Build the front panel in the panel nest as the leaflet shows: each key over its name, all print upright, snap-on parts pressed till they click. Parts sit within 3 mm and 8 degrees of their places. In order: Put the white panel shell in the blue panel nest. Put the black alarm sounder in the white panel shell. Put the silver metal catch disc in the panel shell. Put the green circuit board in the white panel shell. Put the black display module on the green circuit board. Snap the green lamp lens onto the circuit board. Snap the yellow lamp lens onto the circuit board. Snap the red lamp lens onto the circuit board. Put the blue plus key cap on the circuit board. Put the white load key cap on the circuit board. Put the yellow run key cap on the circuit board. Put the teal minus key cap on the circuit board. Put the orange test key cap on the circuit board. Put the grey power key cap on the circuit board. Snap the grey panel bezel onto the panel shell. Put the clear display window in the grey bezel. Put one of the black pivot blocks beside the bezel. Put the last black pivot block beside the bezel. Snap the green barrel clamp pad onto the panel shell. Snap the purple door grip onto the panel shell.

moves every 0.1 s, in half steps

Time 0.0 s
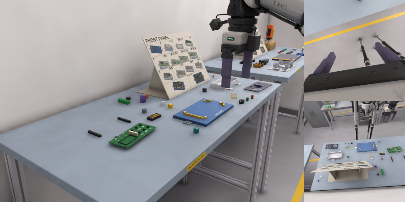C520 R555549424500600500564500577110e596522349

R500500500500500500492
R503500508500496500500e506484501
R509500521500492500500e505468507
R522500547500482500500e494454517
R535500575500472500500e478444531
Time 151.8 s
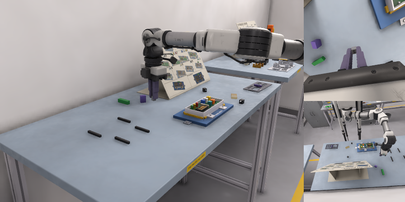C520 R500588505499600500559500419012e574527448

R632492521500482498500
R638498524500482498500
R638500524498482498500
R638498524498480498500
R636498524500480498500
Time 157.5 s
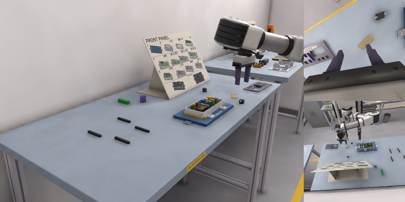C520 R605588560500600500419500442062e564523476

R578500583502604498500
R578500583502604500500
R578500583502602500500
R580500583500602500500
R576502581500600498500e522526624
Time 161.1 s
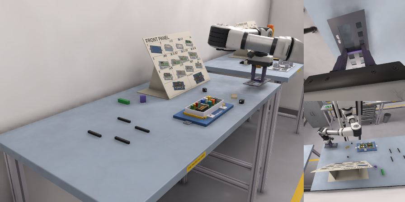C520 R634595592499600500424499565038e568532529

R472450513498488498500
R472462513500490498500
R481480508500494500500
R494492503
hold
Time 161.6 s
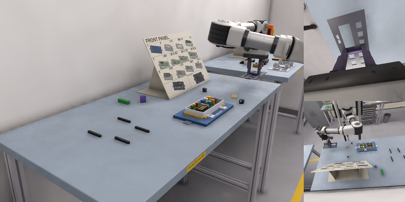C520 R629586594500600500420500560038e568528526

hold
hold
B500501500
B501505500
B501509500
B501514500
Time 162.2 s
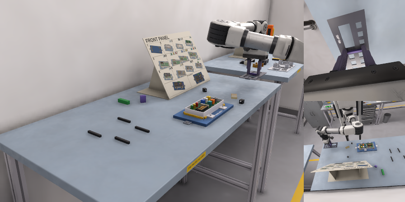C520 R628587593500600500420500560038e567528525

B501517500
B502521500
B502524500
B502528500
B502531500
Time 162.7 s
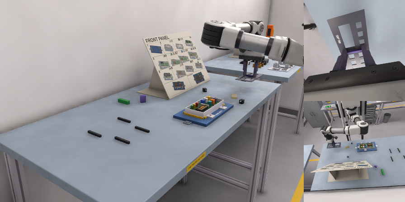C520 R620587583500600500420500560038e559528517

B503534500
B503536501
B503539501
B503541500
B503543500
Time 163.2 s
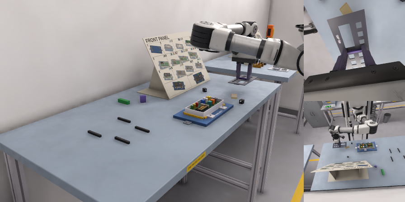C520 R608587570500600500420500560038e547528503

B504545500
B504546501
B504547500
B504547500
B504548500
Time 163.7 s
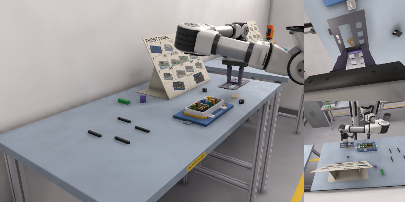C520 R591587550500600500420500560038e531528485

B504548501
B503548501
B503547500
B503545500
B504544500
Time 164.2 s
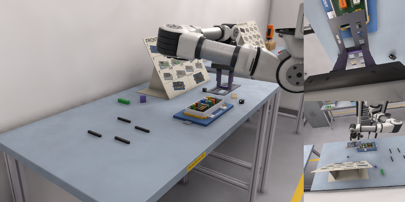C520 R575586532500600500420500560038e516528466

B504542500
B504541500
B503538500
B503536500
B502533500
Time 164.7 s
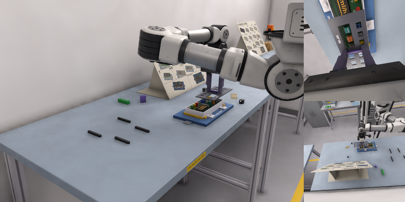C520 R562587517500600500420500560038e502528451

B502530501
B502526501
B502523500
B502519500
B501516500
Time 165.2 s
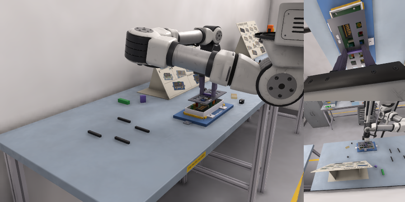C520 R554587509500600500420500560038e493528441

B501512500
B500508500
hold
hold
hold
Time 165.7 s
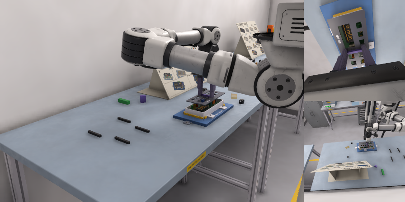C520 R552587506500600500420500560038e491528438

hold
hold
R496508498
R495516495
R495520495
R498518500
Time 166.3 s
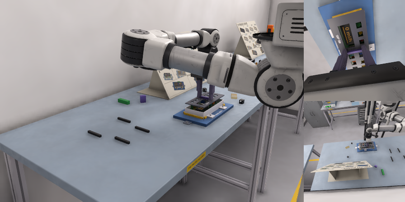C520 R551589505500600500420500560038e491529437

R500516500
R500514500
R500512500
R500510500
R500508500
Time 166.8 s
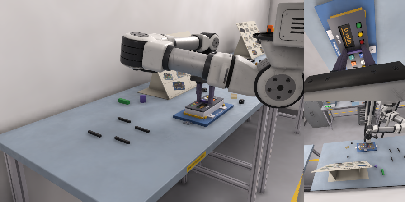C520 R551593505500600500420500560038e491531438

hold
hold
R500508500
R500514500
R500520500
R500524500
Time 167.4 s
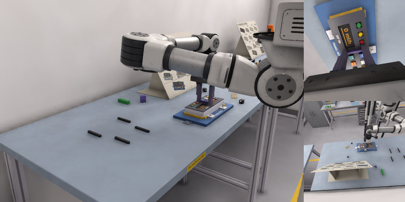C520 R551593505499600500420499560038e491531438

hold
R500520500
R500512500
R500504500
R500502500
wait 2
R500502500498500500510
R500502500498500500509
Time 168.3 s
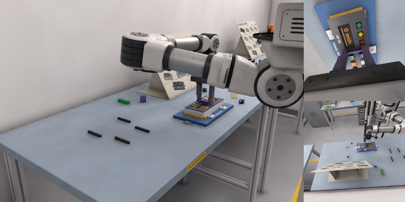C520 R551593505499600500420499560038e491531438

hold
hold
hold
hold
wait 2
R500488500
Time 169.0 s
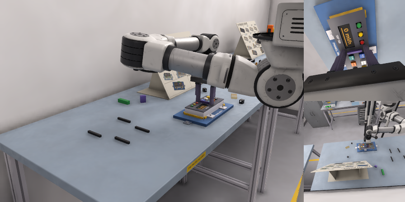C520 R551593505499600499420500560047e491531438

R502476502
R509472511500498500500
R521476525500494500500
R542486548500488500500
R563494571500482500500
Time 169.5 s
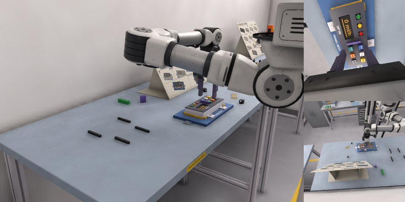C520 R554588509500600499418500558047e494528444

R579500589500480500500
R584502598500478500500
R588502600500476500500
R588502598500476500500
R588502598502476500500e593514589
